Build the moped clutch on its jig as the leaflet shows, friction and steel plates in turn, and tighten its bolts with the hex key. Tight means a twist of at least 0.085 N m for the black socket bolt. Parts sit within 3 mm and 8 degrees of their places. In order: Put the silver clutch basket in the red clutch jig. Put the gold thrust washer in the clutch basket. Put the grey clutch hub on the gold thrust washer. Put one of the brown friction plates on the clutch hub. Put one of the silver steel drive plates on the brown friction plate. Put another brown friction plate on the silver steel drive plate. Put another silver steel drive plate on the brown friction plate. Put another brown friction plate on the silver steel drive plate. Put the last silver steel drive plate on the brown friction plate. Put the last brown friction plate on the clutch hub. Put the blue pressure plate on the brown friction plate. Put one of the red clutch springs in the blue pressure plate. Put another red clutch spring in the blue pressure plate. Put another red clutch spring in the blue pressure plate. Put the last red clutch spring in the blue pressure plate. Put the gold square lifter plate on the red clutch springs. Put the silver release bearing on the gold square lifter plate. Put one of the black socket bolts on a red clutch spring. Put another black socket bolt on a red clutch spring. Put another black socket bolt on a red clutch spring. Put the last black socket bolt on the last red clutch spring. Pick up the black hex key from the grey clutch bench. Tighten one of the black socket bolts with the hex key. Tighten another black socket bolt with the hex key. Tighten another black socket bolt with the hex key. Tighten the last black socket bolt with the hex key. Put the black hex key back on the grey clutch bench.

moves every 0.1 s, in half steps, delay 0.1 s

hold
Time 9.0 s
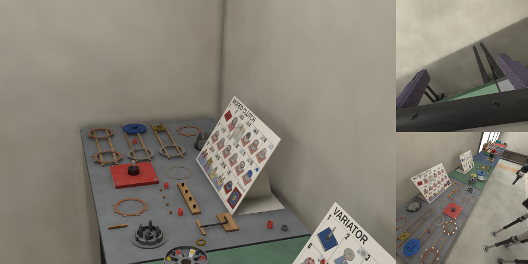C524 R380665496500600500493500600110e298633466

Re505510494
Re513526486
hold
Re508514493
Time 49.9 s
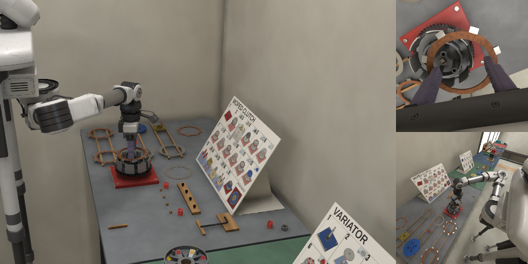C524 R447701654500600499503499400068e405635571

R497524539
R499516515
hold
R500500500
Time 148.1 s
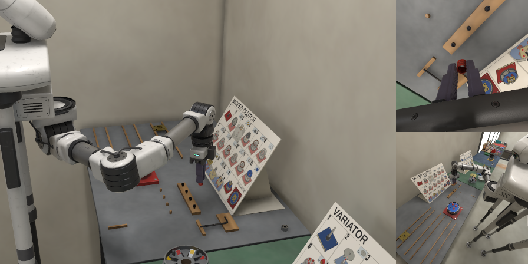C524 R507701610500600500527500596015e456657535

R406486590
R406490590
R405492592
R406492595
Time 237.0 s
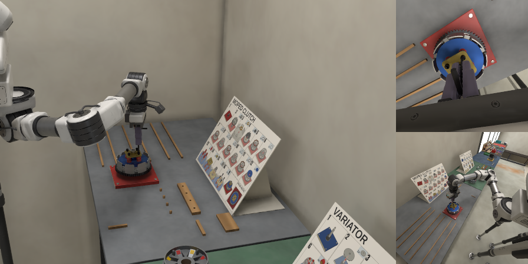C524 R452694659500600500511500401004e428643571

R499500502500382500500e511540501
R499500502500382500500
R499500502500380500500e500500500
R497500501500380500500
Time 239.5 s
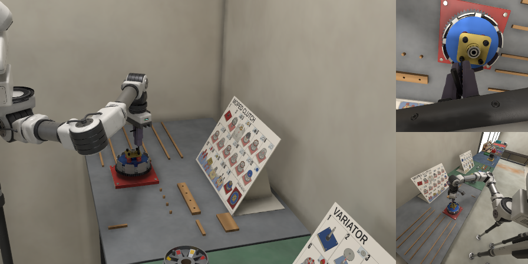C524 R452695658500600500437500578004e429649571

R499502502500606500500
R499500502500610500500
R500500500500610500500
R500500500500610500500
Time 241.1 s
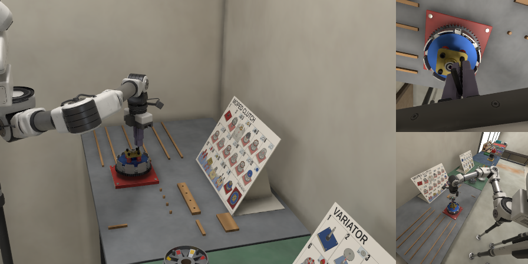C524 R452695658500600501561501421004e425634571

R500500500500610500500e503508499
R500500500500610500500
R500502500500610500500e503508499
R501502498500610500500e503508499
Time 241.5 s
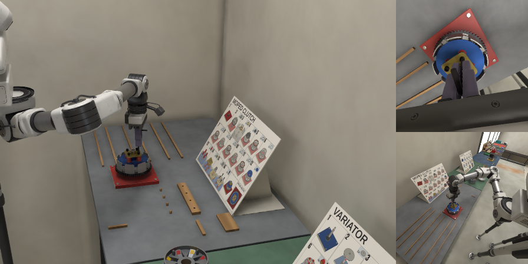C524 R453695658500600501484501401004e425634571

R500500500500610500500
R500500500500610500500e498498499
R498500499500610500500e499502497
R500500500500602500500
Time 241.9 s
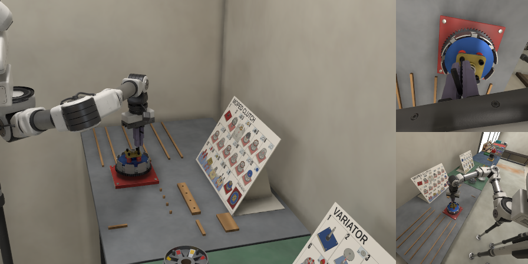C524 R452695658500600500417500444004e424633571

R500500500500564500500
R500500500500524500500
hold
hold
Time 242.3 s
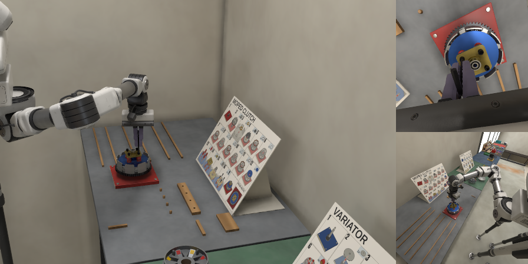C524 R452695658500600500400500490004e424631572

R500496500
R500490500501492498500
R500492500501452498500
R500498500500408500500e512536494
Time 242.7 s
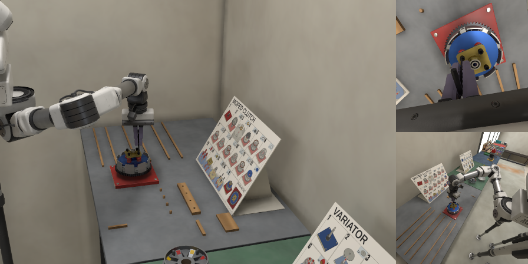C524 R452694658500600500401500484004e423630572

R501500503500386500500
R502500501500382500500
R502500501500380500500e514544498
R499500502500380500500
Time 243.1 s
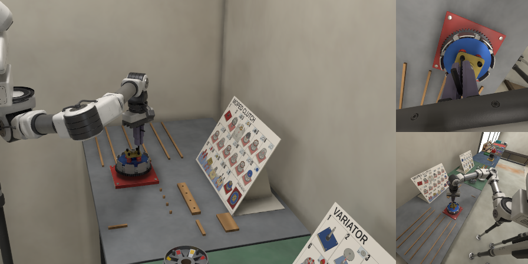C524 R453694658500600501446500416004e426638571

R499500502500382500500
R499500502500382500500
R499500502500382500500
R500500500500382500500e510538502
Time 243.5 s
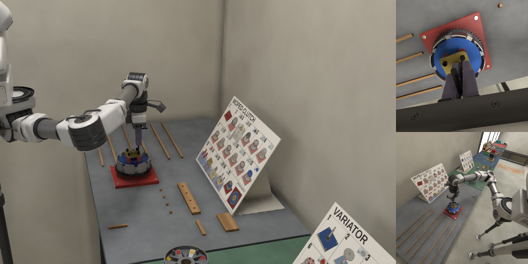C524 R452694658500600501530501405004e428646571

R500500500500380500500e504512502
R499500502501380498500e498494499
R497500501501382498500
R498500499500382500500e500502500
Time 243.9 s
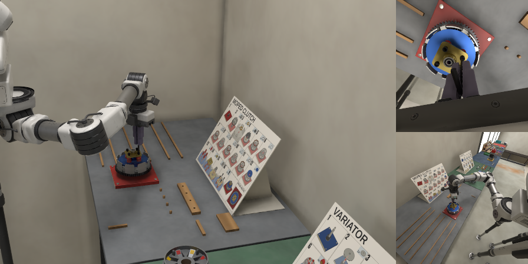C524 R452694658500600501593500463004e429649571

R500500500499382502500e499490502
R500500500500382500500
R498500499500380500500e500500500
R498500499500380500500e498494499
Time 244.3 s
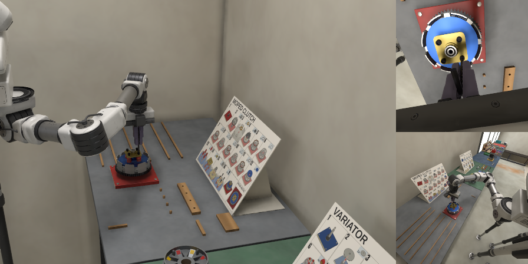C524 R452694658500600501588500548004e429650571

R500500500500382500500
R501500498500382500500e500502500
R501500498500380500500e498494499
R501500498500380500500
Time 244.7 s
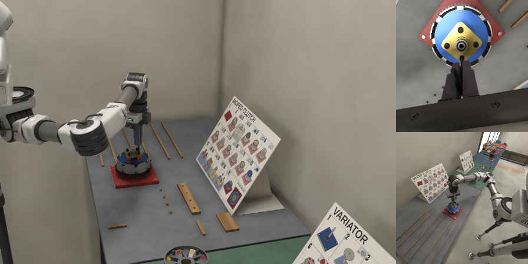C524 R452694658500600500519500598004e429650571

R500500500500382500500e498494499
R500500500500390500500e496486498
R500498500500430500500
R500500500500474500500
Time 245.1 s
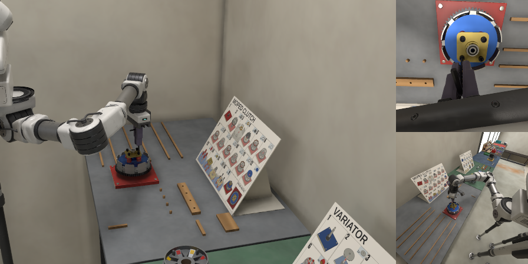C524 R452694658500600501441499581004e429649571

hold
hold
R498502499
R498504499
R500506500
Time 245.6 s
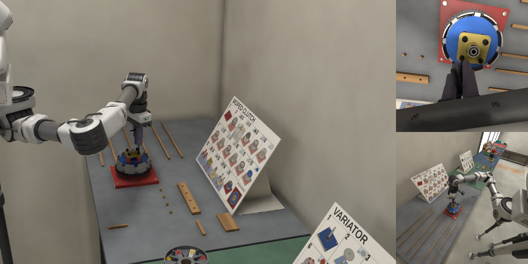C524 R452694658500600500437499578004e429649571

R500506500500508500500
R500504500500544500500
R500502500500586500500
R500500500500606500500
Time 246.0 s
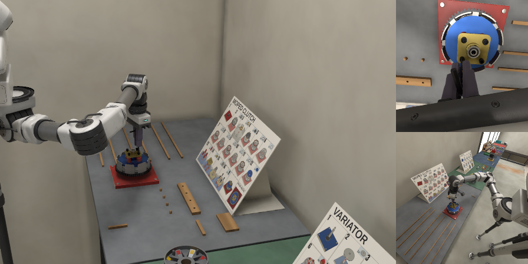C524 R452695658500600500448500586004e429649570

R500500500500608500500
R499500502500608500500
R500500500500610500500e489460504
R500500500500610500500
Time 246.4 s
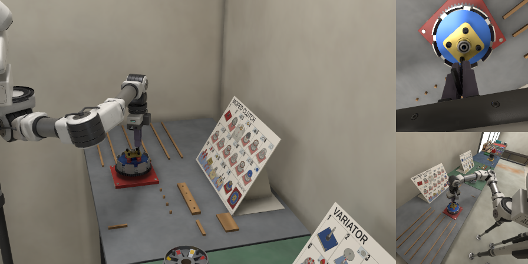C524 R452696658500600501525500597004e427643570

R500500500500610500500
R502500501500610500500
R502500501500610500500e496486503
R500500500500610500500e499498502
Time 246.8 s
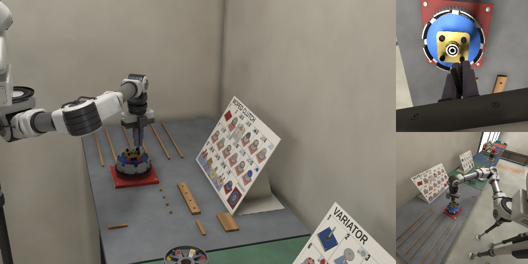C524 R452696658500600501588500548004e425635571

R500500500500608500500e499496502
R500500500500608500500e502504501
R500500500500610500500
R500502500500610500500e499496502
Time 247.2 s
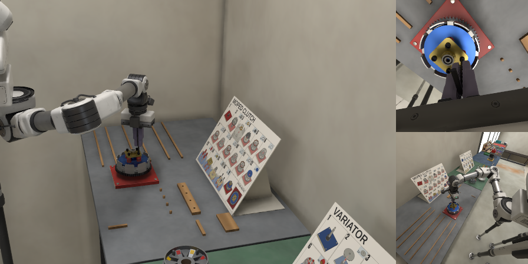C524 R452696658500600501595500469004e425634571

R500502500500610500500e502504501
R500500500500610500500e502502501
R501500498500610500500e501504498
R501500498500610500500
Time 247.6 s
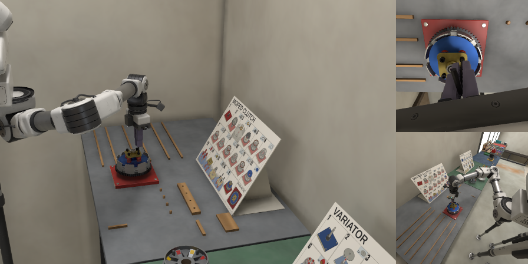C524 R452696658500600501543500410004e425634571

R500500500500610500500e503506499
R500500500500608500500
R500500500502608501500e501506498
R500500500502610501500e501508498
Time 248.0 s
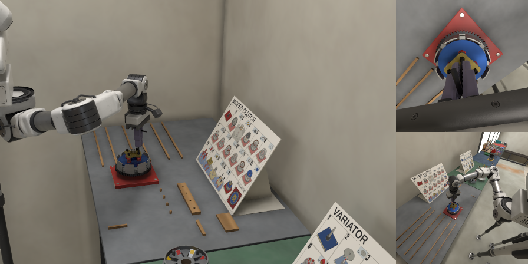C524 R453696658500600500464500407004e425633571

R500500500500610500500
R498500499500610500500
R498500499500602500500e488468506
R500500500500564500500
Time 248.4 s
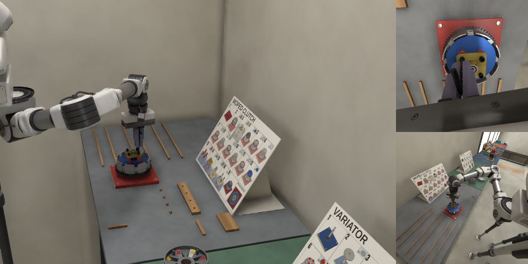C524 R452696658500600500407500462004e423631572

R500500500500524500500
hold
hold
R500494500
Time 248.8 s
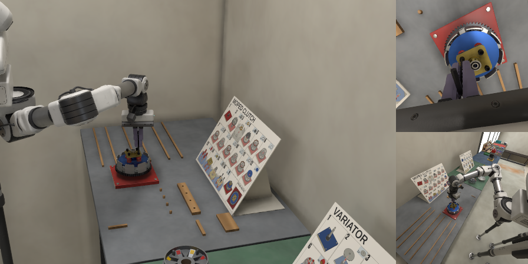C524 R452696658500600500400500491004e423628572

R500490500500492500500
R500492500500452500500
R502498501500408500500
R502500501500386500500
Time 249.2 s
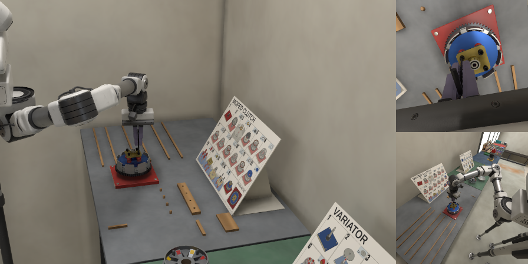C524 R452694658500600500403500476004e423629572

R502500501500382500500e518548495
R500500500500380500500
R501502503500380500500
R499502502500382500500
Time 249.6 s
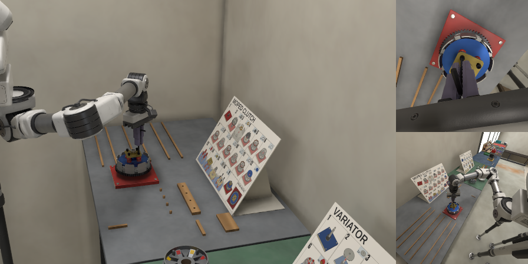C524 R453694658500600501455501411004e426638570

R499500502500382500500
R500500500500382500500e511540501
R500500500500382500500
R499500502500382500500
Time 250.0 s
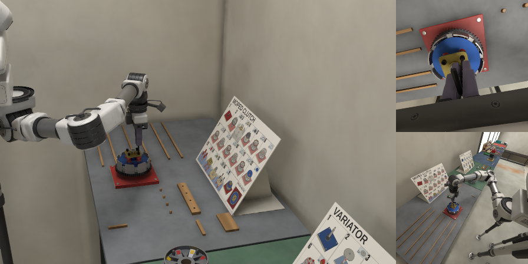C524 R452694658500600501541501409004e428646571

R499500502500380500500
R499500502500380500500e500496500
R497500501500382500500
R498498499500382500500
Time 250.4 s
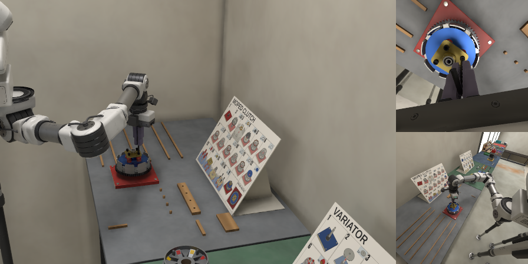C524 R452695659499600501596501474004e430650571

R498500499500380500500e498496499
R500500500500380500500
R498500499500382500500e499502497
R500500500502382501500e496490498
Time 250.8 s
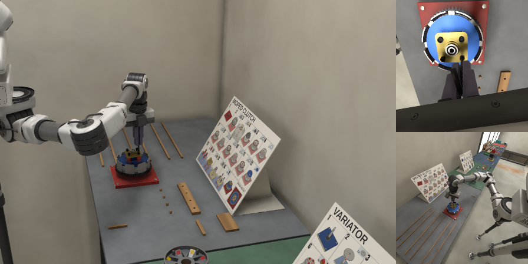C524 R452694658500600500582500558004e430650571

R501500498500382500500
R499500497500382500500e500502500
R498500499500380500500e498494499
R501500498500380500500
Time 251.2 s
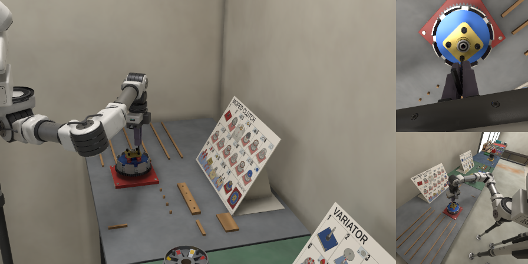C524 R452694658500600501508499600004e429650571

R501500498500390500500
R500500500500430500500
R500500500
hold
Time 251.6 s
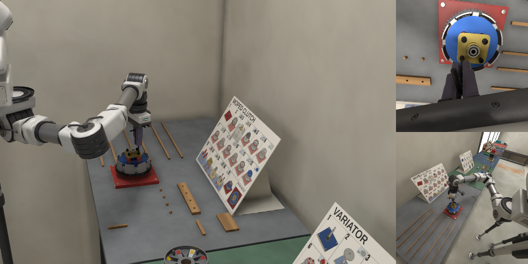C524 R452694658499600501439499579004e430652571

R500500500500500500500
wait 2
R500502500
R500504500
R500506500
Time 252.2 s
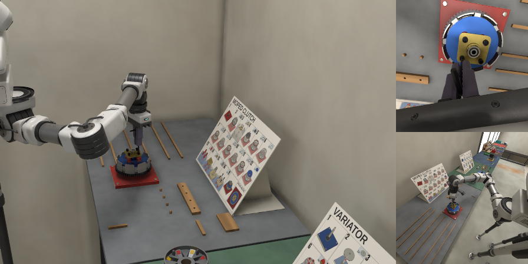C524 R452695658500600500437499578004e430652571

R500506500500508500500
R500504500500544500500
R500502500499586502500
R500500500499606502500
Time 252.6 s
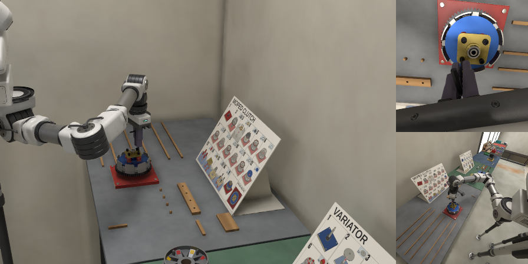C524 R452696658500600500448499586004e430652571

R499500502500608500500
R499500502498608499500
R500500500498610499500e491462500
R500500500500610500500
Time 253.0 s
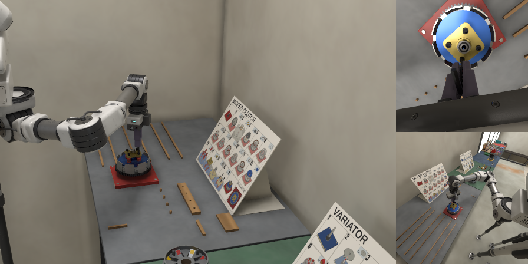C524 R452696658499600500525500597004e428646571

R500500500500608500500
R500500500500608500500
R502500501500610500500
R500500500500610500500
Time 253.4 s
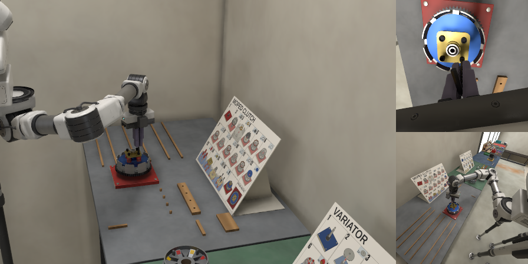C524 R452696658499600501587500549004e426639571

R500500500498610499500e494478504
R500500500498608499500e498492504
R502500501500608500500e499494502
R502500501500610500500e503506499
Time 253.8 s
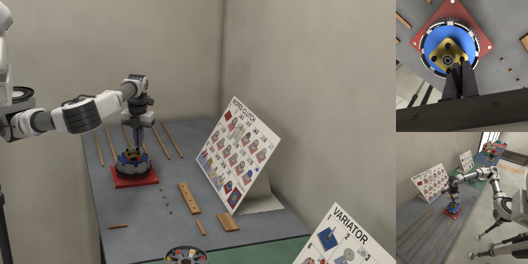C524 R452696658500600501595500470004e425634571

R501500498500610500500
R501500498500610500500e501506498
R500500500500610500500e501504498
R500500500500608500500e499494502
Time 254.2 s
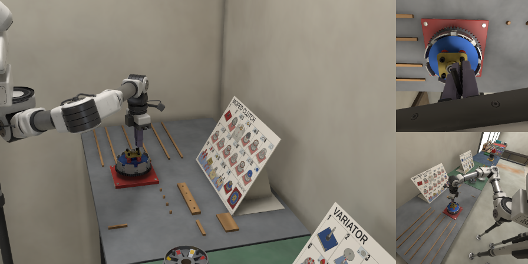C524 R453696658500600501543501410004e425634571

R500500500500608500500e500500500
R500500500500610500500
R500500500500610500500e503506499
R500500500500610500500e503506499
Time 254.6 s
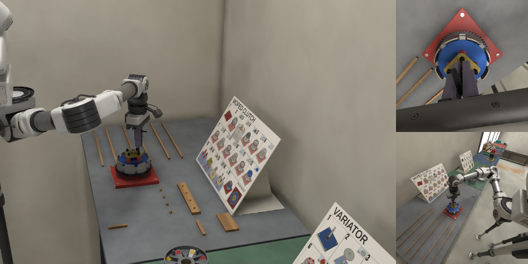C524 R453696658500600500465500406004e424633571

R500500500500610500500
R498500499500610500500e498498499
R498500499500602500500
R500500500500564500500
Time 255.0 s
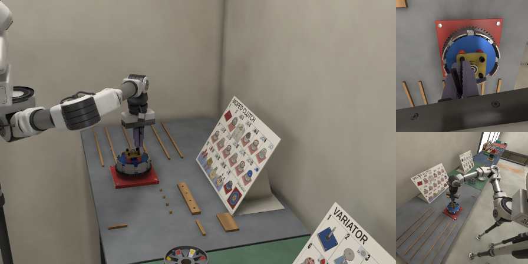C524 R452696658500600500408500462004e424633571

R500500500e500500500
Re503508499
hold
hold
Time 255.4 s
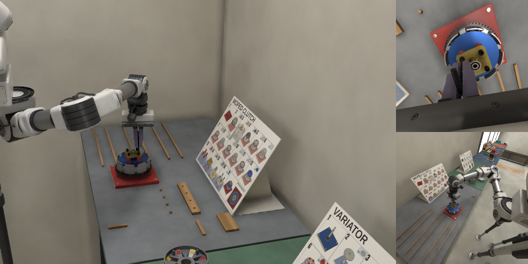C524 R452696658500600500401500489004e424633572

R500494500
R500490500500492500500
R500492500502452501500
R502498501502408501500
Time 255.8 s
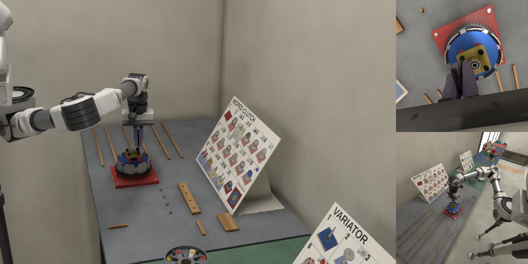C524 R452695658500600500402500482004e424632572

R502502501500386500500
R502500501500382500500e514542498
R499500502500382500500
R501500503501382498500
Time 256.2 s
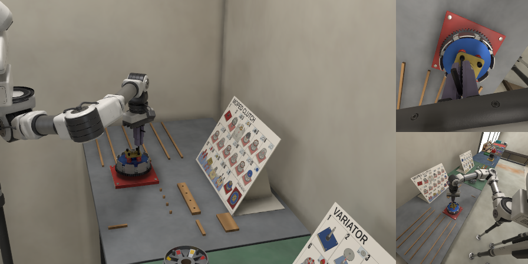C524 R453695658499600501447500415004e426640571

R499500502501382498500
R500500500500382500500e511540501
R500500500500382500500
R499500502500380500500
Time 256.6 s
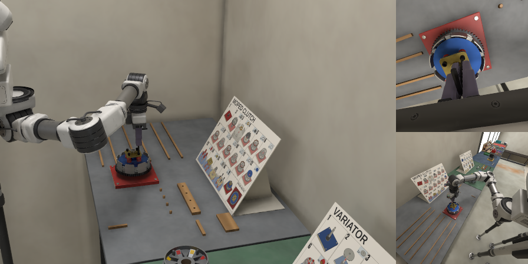C524 R453695658500600501531501405004e429648571

R499500502500380500500e500498500
R499500502500382500500
R498500499500382500500
R497500501502380501500e498496499
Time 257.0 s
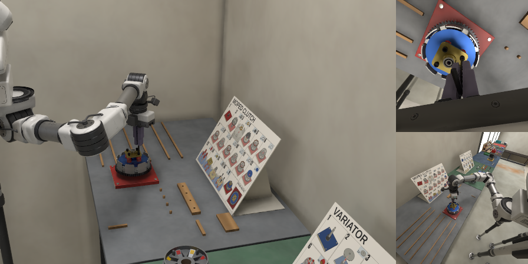C524 R452695658500600501593501464004e430650571

R500500500502382501500e496488498
R498500499500382500500
R498500499500380500500e500500500
R500500500500380500500e498492499
